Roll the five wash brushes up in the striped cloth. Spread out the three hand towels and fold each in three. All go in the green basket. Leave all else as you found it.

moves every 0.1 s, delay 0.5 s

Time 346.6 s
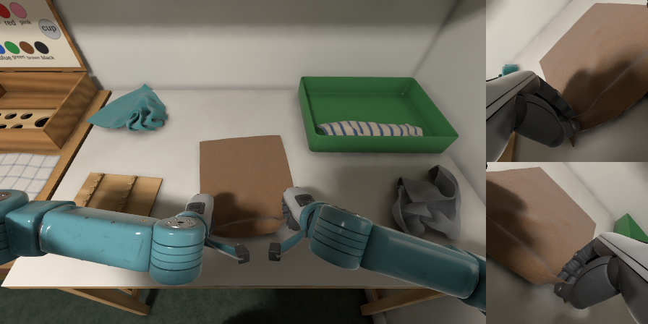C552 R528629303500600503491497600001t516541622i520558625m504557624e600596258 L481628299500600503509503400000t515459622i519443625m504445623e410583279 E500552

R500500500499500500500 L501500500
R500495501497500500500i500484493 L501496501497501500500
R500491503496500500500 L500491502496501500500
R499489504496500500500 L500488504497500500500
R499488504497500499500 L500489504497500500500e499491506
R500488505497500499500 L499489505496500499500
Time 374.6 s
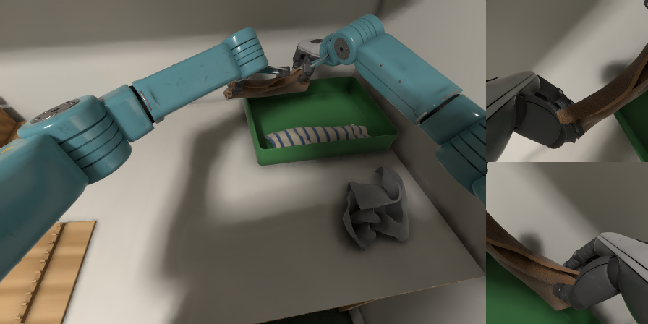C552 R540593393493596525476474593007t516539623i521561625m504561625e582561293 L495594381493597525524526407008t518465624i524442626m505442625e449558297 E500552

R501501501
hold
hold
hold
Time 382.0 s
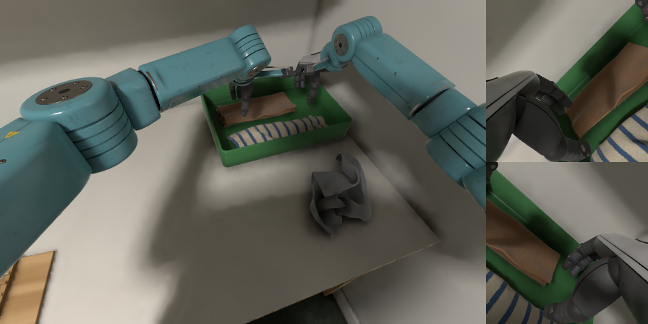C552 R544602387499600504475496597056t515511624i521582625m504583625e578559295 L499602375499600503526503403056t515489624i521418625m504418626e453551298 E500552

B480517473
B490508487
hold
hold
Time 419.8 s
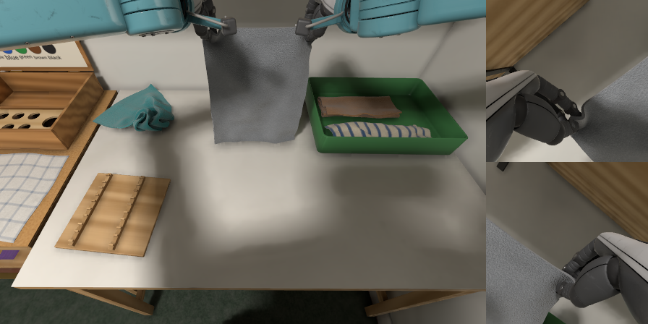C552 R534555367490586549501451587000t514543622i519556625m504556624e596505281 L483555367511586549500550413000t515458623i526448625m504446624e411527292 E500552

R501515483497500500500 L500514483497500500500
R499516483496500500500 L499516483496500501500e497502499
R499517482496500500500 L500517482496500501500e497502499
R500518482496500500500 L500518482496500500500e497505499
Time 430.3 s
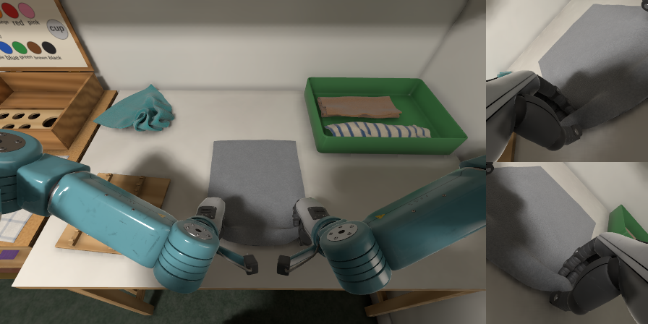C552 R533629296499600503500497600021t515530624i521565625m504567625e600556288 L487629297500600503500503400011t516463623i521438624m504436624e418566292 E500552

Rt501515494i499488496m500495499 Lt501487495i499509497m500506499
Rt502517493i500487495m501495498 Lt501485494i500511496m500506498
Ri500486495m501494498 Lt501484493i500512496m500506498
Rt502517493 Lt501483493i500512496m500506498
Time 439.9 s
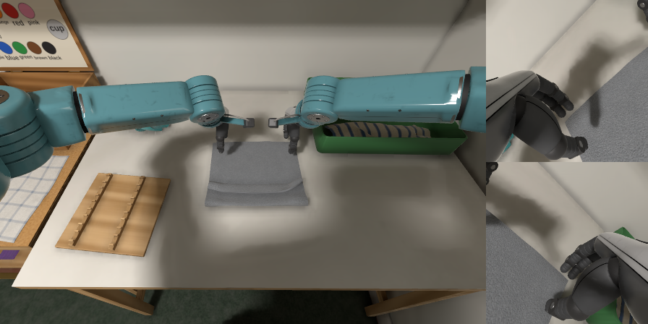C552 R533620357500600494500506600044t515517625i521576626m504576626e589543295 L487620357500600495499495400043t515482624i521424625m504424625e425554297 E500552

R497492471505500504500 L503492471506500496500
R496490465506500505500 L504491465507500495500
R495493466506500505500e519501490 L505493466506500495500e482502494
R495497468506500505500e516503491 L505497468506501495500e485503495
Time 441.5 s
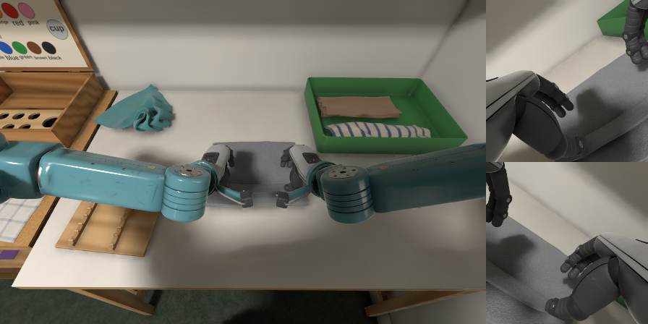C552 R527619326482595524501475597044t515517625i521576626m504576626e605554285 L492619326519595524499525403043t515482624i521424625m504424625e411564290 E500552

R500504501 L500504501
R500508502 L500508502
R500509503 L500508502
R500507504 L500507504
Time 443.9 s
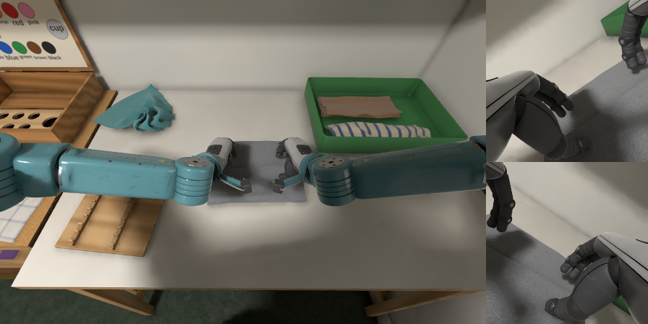C552 R527624340480594526500473596044t515517625i521576626m504576626e601556287 L493624340520594526499527404043t515482624i521424625m504424625e414565291 E500552

R506497517493501494500 L495497517493499505500
R505497516493500494500 L495498516493500506500
R505499515493500495500 L495499515493500506500
R504499513494500495500 L496499513494499505500e514491505
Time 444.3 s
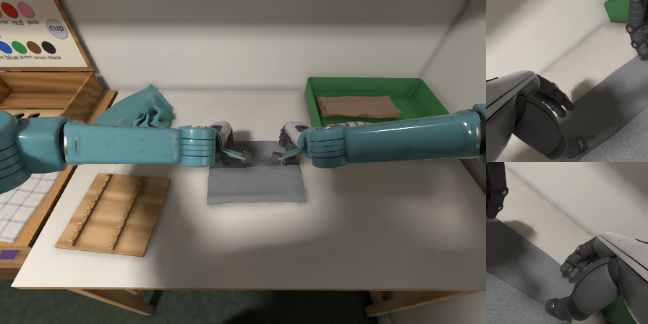C552 R529622350488598515500485599044t515517625i521576626m504576626e597549290 L490622350512598515499515401043t515482624i521424625m504424625e417559294 E500552

R502499507496501497500 L497499507496499503500
R501499502
L500500500
R500500500
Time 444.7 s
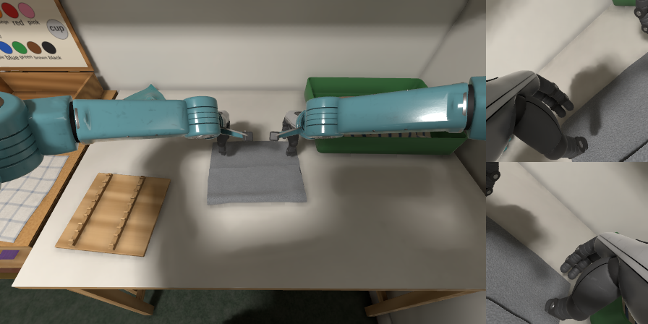C552 R532621356496600504500496600044t515517625i521576626m504576626e591543294 L488621357504600504499504400043t515482624i521424625m504424625e422555296 E500552

Rt500501500i500499500m500499500 L500501500t501499500i500501500m500501500
R499505502 L500505501
R499510504t500502500 L499510503
R500513505i500499500m500499500 L499512503t500496500i500503500m500501500
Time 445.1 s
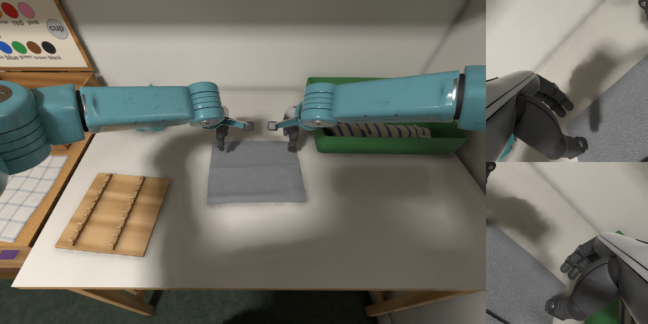C552 R533620359500600499501501600044t515517625i521576626m504576626e588542295 L487620359500600499500499400043t515482624i521424625m504424625e426552298 E500552

R500511504 L500511502t500499500i500501500
R500510502 L500511501
R500511500e496504501 L500511500
R500509500 L500509500
R499507500 L500507500
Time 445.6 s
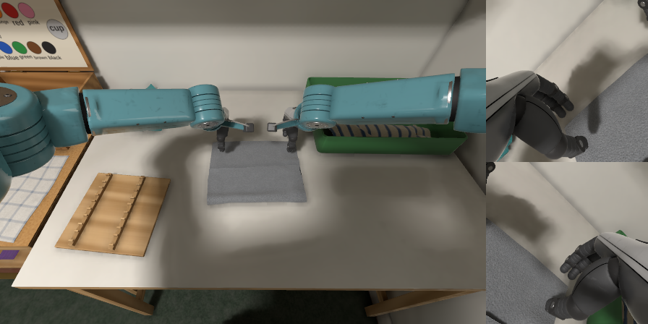C552 R533623360500600499501501600042t516518625i521576626m504576626e587543296 L486623360500600499500499400042t515482624i521425625m504424625e427553298 E500552

L500504500
hold
Ri500499500 Lt500499500i500501500m500501500
Rt500505499i500496499m500498499 Lt500495500i500503500
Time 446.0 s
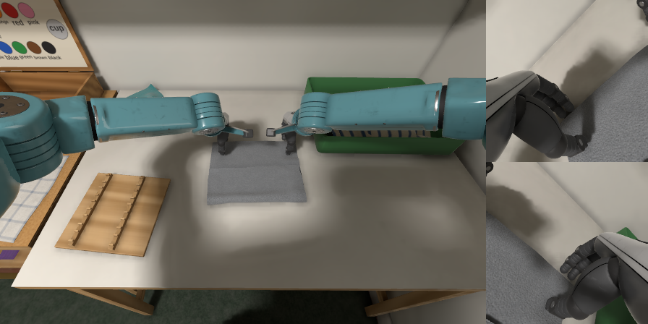C552 R533627361500600499501501600041t516519625i521575626m504575626e585546296 L486627360500600499500499400040t515480624i521426625m504425625e428556297 E500552

Rt501509499i500493499m500497500 Lt501489499i499507499m501503500
Rt501512498i500492499m500496499 Lt501484497i499510498m501505499
Rt501512498i500493499m500496500 Lt501486497i500510498m500506499
Rt501511497i500493498m500495499 Lt500492498i500506499m500505499
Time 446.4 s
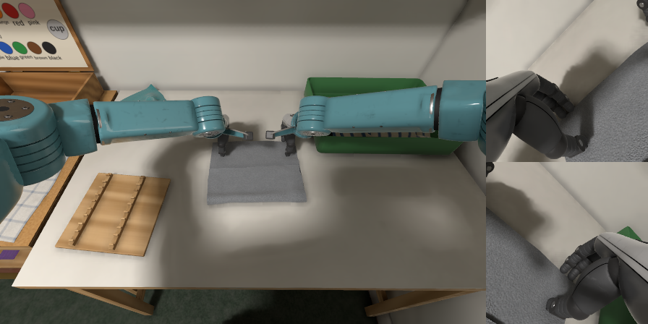C551 R533629361499600500501500600041t515519625i521575626m504574625e584547296 L487628361500600500500500400040t515481624i521426625m504426625e428557297 E500552

Rt500506499i500496499 Lt500498500i500502500m500503500
Rt500502500m500497500 Lt500501501
Lt500502501i500499501m500501501
Rt500501500i500499500m500498500 Lm500502501
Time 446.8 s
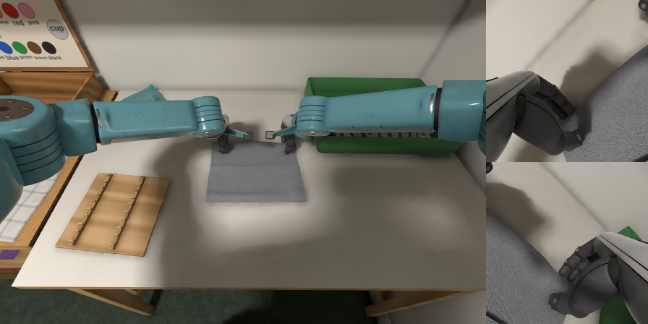C552 R533629361499600500501500600027t516527623i521567625m504571624e584547296 L487629361500600500500500400023t516470623i521434624m504430624e428557297 E500552

Rt500502500i500497500m500498500 Lt500500501i500501500
Rt500504500m500497500 Lt500498500i500503500m500503500
Rt500506499i499495500m500497500 Lt500496500i500504500m500503500
Rt501511497i499492498m500495499 Lt500493498i500506499m500504499
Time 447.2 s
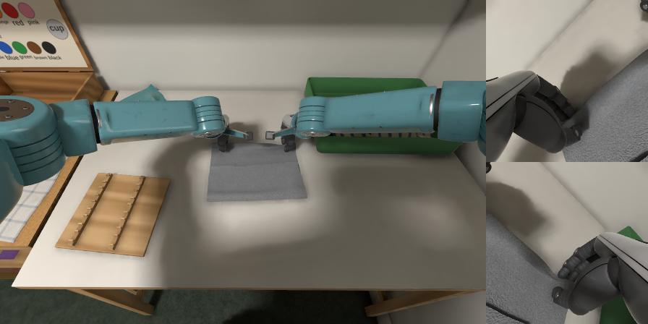C552 R533629361499600500501500600015t516534622i521563624m504566624e584547296 L487629361500600500500500400016t516466622i521437624m504433624e428557297 E500552

Rt501511497i499491498m500495499 Lt501491497i500506498m500504499
Rm500495499 Li500505499m500504500
Rt501509497i500492497m500496499 Lt501493498i500505499m500503500
Ri500492497m500496499 Lt501489496i500508497m500504499
Rt501511496i500490497m501495499 Lt501486494i499510496m500505498
Rt501514495i499489496m501494499 Lt501485494m500505498
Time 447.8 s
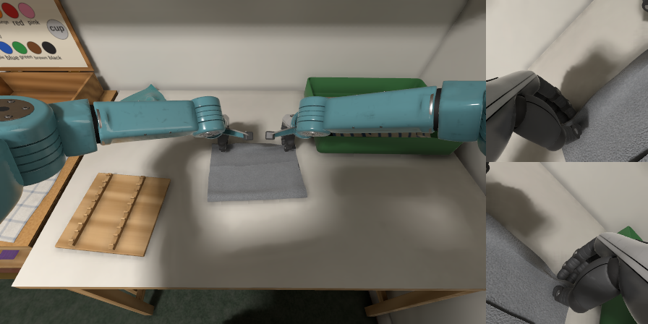C552 R533629361499600500501500600009t516538622i521560624m504563624e584547296 L487629361500600500500500400009t516463622i521441624m504437624e428557297 E500552

Rt502515494i499487495m500494498 Li499511496m500505498
R501502500t502517493i499486495m500493498 Lt502484494i500512496m500506499
Rt502518493 Lt502483493m500506498
Li500513495m500506498
Rt502519492i499485494m500493497 Lt502482493i499514495m500507498
Rt502519492i499484494
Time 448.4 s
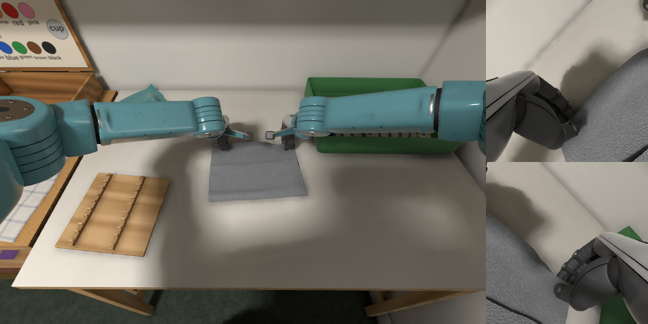C552 R533629361499600500501500600003t516540622i521558624m504559624e584547296 L487629360500600500500500400002t516460621i520443624m504441623e428557297 E500552

Lt502481492
Rm501493497 Lt502480492i499515494m501507497
Rt502520491i500484493m501493497
hold
Lt502479491m500508497
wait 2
R501498499501499499500 L500498499501500500500
R501493498502499499500 L500493497502500500500i498516493
R501490497503499500500 L500489496503499500500
R500489496504499500500 L500487496504499500500
R501489496504500500500 L501489495504499500500
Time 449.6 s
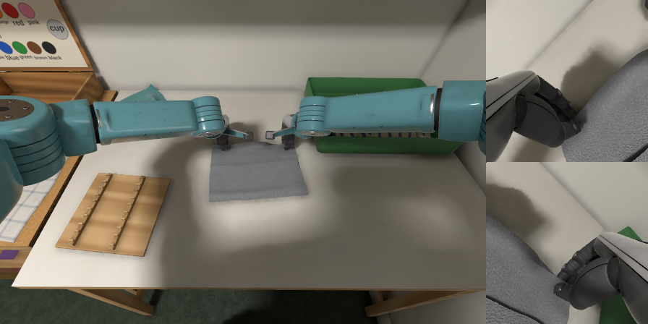C552 R533629361499600500501500600002t516540622i520557625m504557624e585547296 L487629361500600500500500400001t516460623i522444625m504444625e428557297 E500552

R500490495503500500500 L501490494503500500500
R500491494504499500500 L500489493504500500500e494493500
R501491493505499500500 L500489492505499500500e495492500
R501491492505499500500 L501489491506499500500
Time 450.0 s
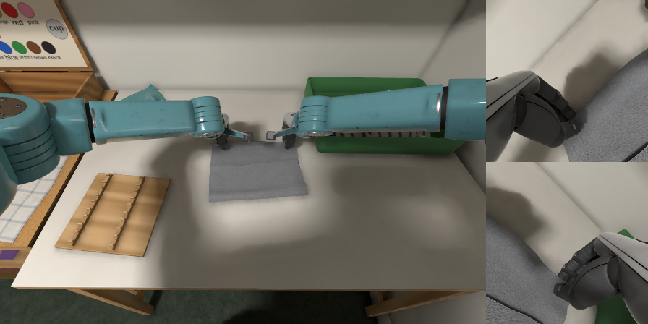C552 R533626360500600502499498600001t516540622i520557625m504556624e586545295 L486626359500600502500502400001t515460623i519444625m504444625e426556297 E500552

R501491492506499500500 L501489490506499500500
R500492491506499500500 L500490488505499501500
R501493490506499500500e509497496 L501492487505499501500
R501495489505499500500 L501494487506499501500
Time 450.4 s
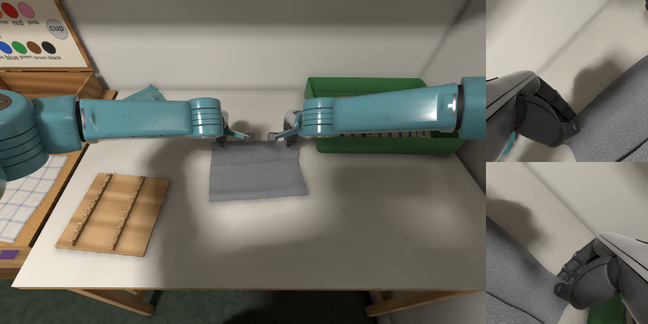C552 R533622358500600508499492600001t516540622i520557625m504556624e590544294 L487621357500600508501508400001t515460623i519444625m504444625e424554297 E500552

R501497489505499500500 L501497487506499500500
R501499489506499500500 L501499487506499500500
R500500488507499501500 L501500486506499500500
R501501487507499501500t502520492 L501501485507499501500
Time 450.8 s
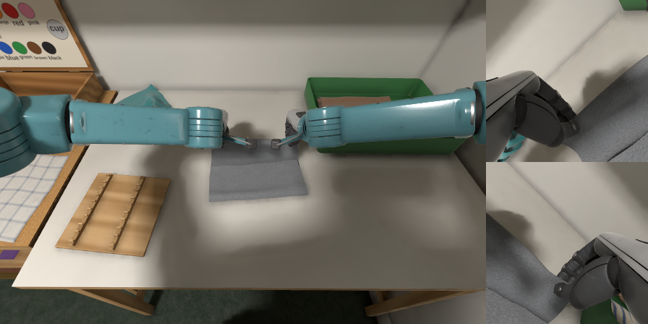C552 R533618355500599517497483599001t516541622i520557625m504556624e594543293 L487617353500599517502517401001t515460623i519444625m504444625e421552296 E500552

R501501487507499500500 L501502484507499501500e503504500
R501502487507499500500 L502502484507499500500
R501502487507499501500i500482493m500493497 L502501484507498500500
R501502488507499501500e504507497 L501502484507498501500
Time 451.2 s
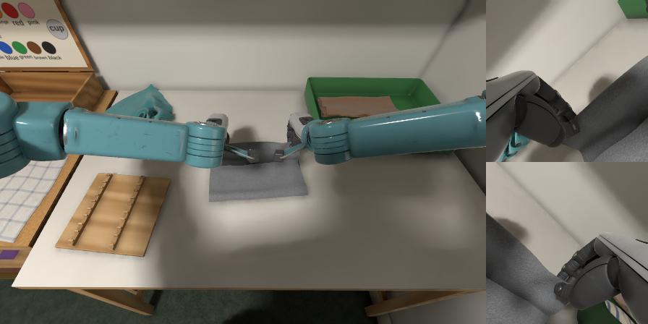C552 R534616351499597525496475597001t516541622i520557625m504556624e597544291 L487615348499597526504526403001t515460623i519444625m504444625e420553296 E500552

R501502488507499500500 L501502486507499501500
R501502489507499500500t501520491m501492497 L501504487506499501500
R501503489506499500500 L502504487506499501500
R501505490506499500500 L501506487506499501500
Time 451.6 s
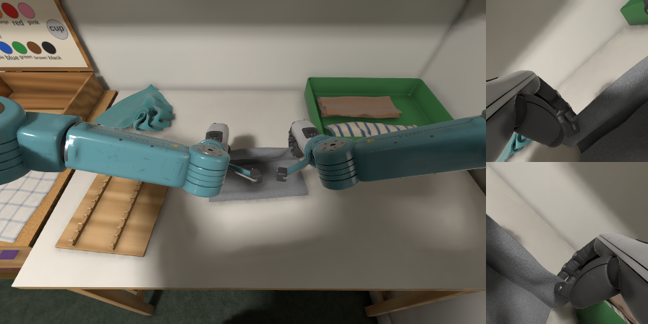C552 R534616345498593536495464593001t516542622i520558625m504557624e600547289 L488615342498593536505536407001t515460623i519444625m504444625e420556296 E500552

R501506490506499501500t500521491 L501507488507500500500e508508499
R500506491506499501500i496482492 L501508489507500500500
R501507491507500500500 L501509489506499501500
R500509492507500500500 L501510490506499501500
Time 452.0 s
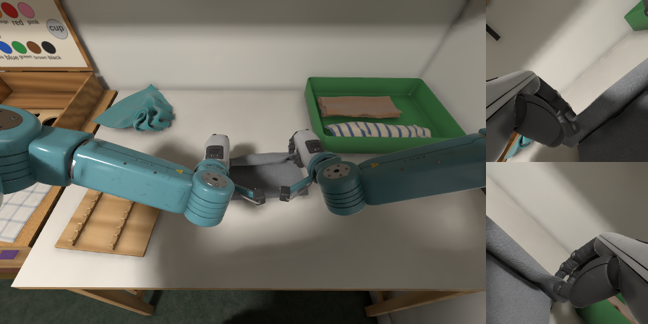C552 R534616341497589545494455589000t518541623i523557626m504556625e602551287 L488615336497589545506545411001t515460623i519443625m504444625e422559295 E500552

R500508493506499501500i500481492 L501510491506499501500
R501505495 L500506494
R501502498501500500500 L500502498502500500500
hold
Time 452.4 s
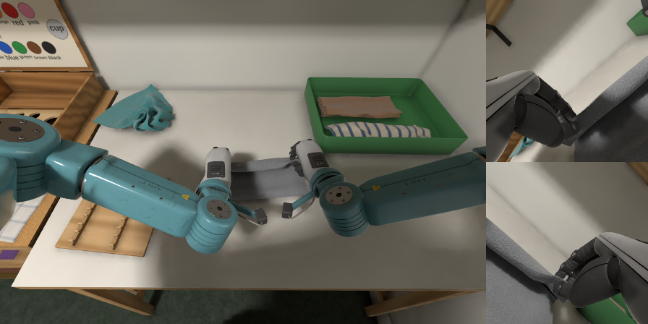C552 R535619337495585553493447584000t517542623i522558626m504555625e603555286 L489618331496584553507554416001t515459622i519443625m504444625e425564295 E500552

L500500500500500500500
L500500500
hold
R500500499 L500500499
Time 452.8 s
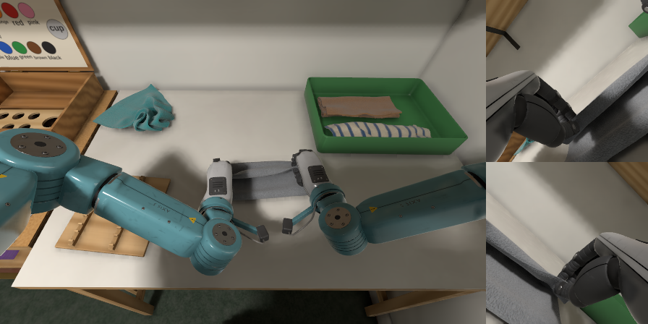C552 R535621334494580560493440580000t516542623i519558626m504555625e602560285 L489621327494580559507560420001t515459622i519443625m504444625e429568294 E500552

R501501497 L500500497
R501501496 L500501496
R500501496 L500501496
R500500497t502519492i500482493 L500500497t502485494i501513495m501506497
R500500498t501509496i501489496m500497498 L500500498499500500500t502489497i502510497m501504498
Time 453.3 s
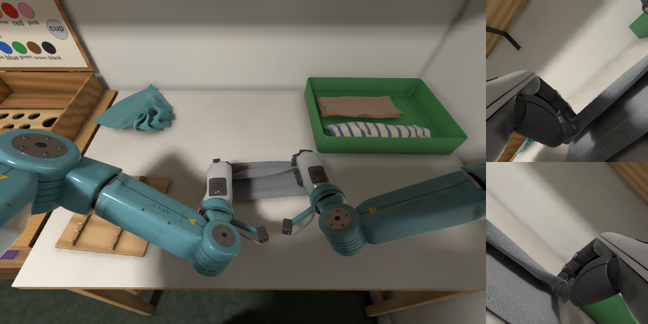C552 R535621334494580560493440580000t516542623i519558626m504555625e602560285 L489621327494580560507560420001t515459622i519443625m504444625e429569294 E500552

R500499498499500500500t500497501i502498499m500503500 L500500498t501491497i501509497
Rt499493501i501501499m500504500 L500499499499500500500t500497499i501505498m500501499
R500499500499500500500t498490501i500504499m500506500 L500499499499500500500t499506501i500497500m500496500
R500499500t499490501i500505500m500505501 L500499500499500500500t499508501i501495500m500495500
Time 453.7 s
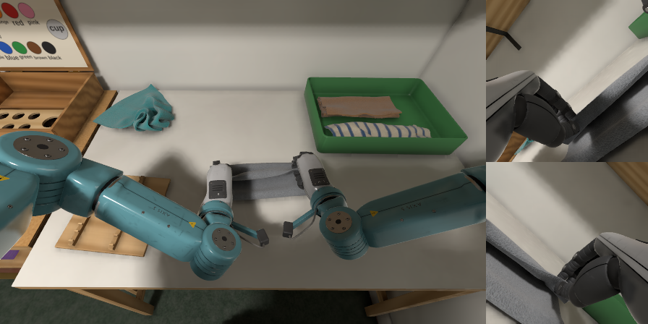C552 R535622332494580560493440580000t516542623i519558626m504555625e602561284 L489622326494580560507560420001t515459622i519443625m504444625e429569293 E500552

R500499499499500500500i500505500m500505500 L500499499499500500500t499509501i500494500m500495500
R500499499498500500500 L500498499498500500500t499508501i500494500m500495500
R501498499497500500500t500496500i500505500m500505500 L500498499498500499500m500496500
R500497498496500499500 L501498498496500499500t500505500i500496500m500495500e499495502
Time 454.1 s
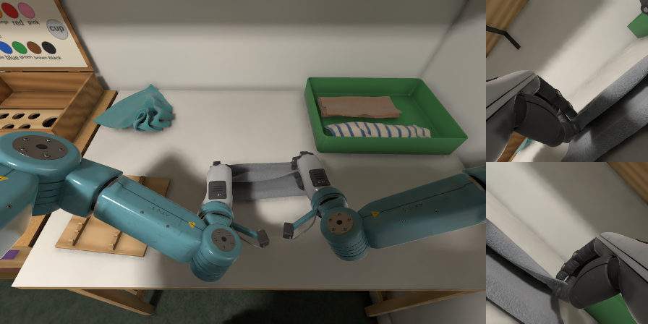C552 R535621332494581559493441580007t516537624i521558625m504558625e603561284 L489621325494581559507559420003t516461623i521443625m504442625e429569293 E500552

R500497498496500499500t500496500i500505501m500505501 L501498497495500500500i500496500m500496500
R500497498495500500500t500496500i500504500m500504500 L500497497495500500500t501505500i500495500m500495500
R501497498495501500500t500496500i500504500m500504500 L500497497495500499500
R500496497495500500500t500496500i500504500m500504500 L500496497495501499500t500505500i500495500m500495500
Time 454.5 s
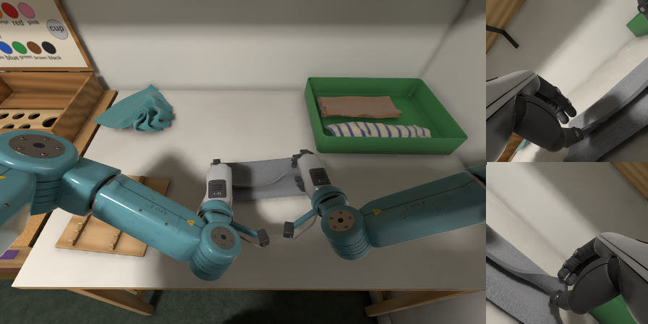C552 R535621331494582557493443582020t515529625i521564625m504564625e603560284 L489621325495582557507557418019t515470624i521436625m504436625e428569293 E500552

R500496497495500499500t500496500 L500496497495501500500t500504500i500496500
R500495497494500499500t500495500i500504500m500505500 L500495498494500500500t500506500i500495500m500495500
R500495497492500499500i500504500 L500494500492500499500t500504500
R500493498489501499500t501495500i500505500m500505500 L499494502489500499500t500505500i500496500m500495500
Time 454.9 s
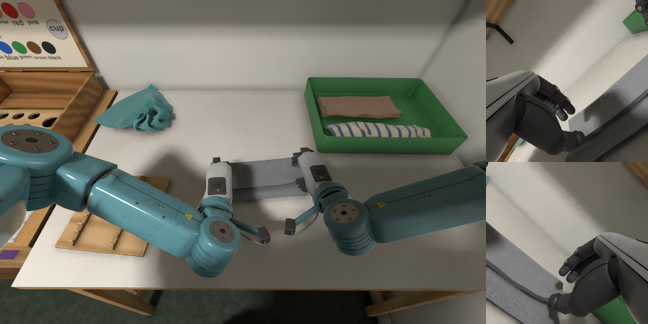C552 R535620330495586551493449585031t515524625i521570625m504570625e604558284 L489620323495586551508552415029t515475624i521431625m504431625e427567294 E500552

R499493498487501499500 L499493502487500499500i500496500
R498491498486500499500t500496500i500504500m500504500 L499491502486501499500t500505500i500495500m500496500e490485502
R498490497486500499500t500496500i500503500m500503500 L498490503486501499500m500497500
R498489497486501499500t500496500i500504500m500504500e498478504 L497489504486500499500t500504500i500496500m500496500
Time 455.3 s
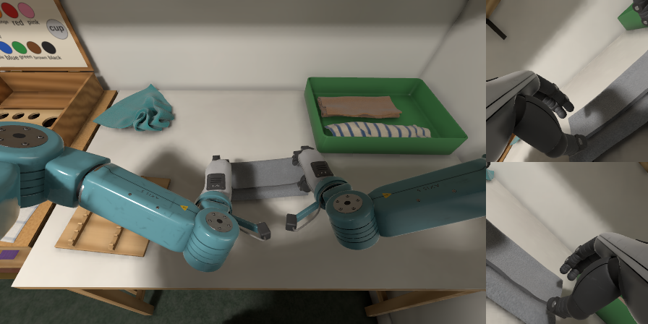C552 R535618329496590544492456589041t515519624i521574625m504575626e605555284 L489618322496590544507544410040t515481624i521425625m504425625e425565294 E500552

R499491498489501499500t500497500 L498491503489500499500t500503500
hold
hold
hold
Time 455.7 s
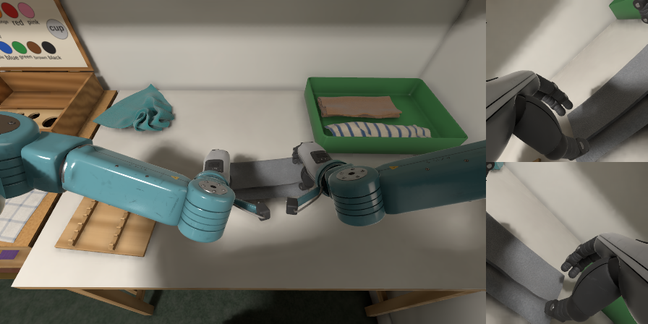C552 R535615327498597526492474596050t515514625i521579625m504580626e606549285 L489615322498597526507526404050t515486624i521420625m504420625e421561295 E500552

hold
R499509506497500500500 L499508506498500500500
R499517512495500500500 L498516512495500500500
R498520515494500500500 L498519515494500499500
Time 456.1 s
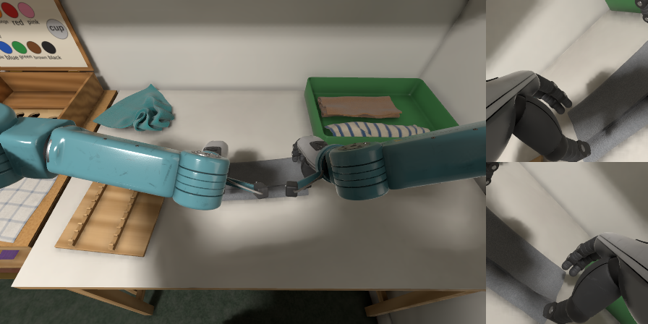C552 R535612326499599514493486599056t515511625i521582625m504583626e605542286 L488612322499599514507514401056t515489624i521417625m504417625e418557295 E500552

R498518514495500499500 L498517513495500499500
R499514509497500500500 L499513508497500499500
R500510504499500500500 L500509504
R500507501 L500507501499501500500e501500500
R500507500499500500500 L500507500e502500500
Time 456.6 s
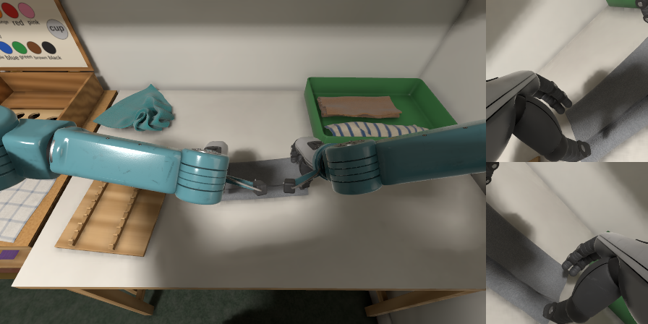C552 R534616328499599510493490599056t515511625i521582625m504583626e604544287 L488616325499599510507510401057t515489624i521417625m504417625e418558294 E500552

R500507501 L500507501e502502500
R500507501t500501500i500499500m500499500 L500507500t500498500i500501500
R500504499 L500505499t500499500m500501500
R500501496t500502500i500498500m500498500e500498500 L500502497t500498500i500502500m500502500
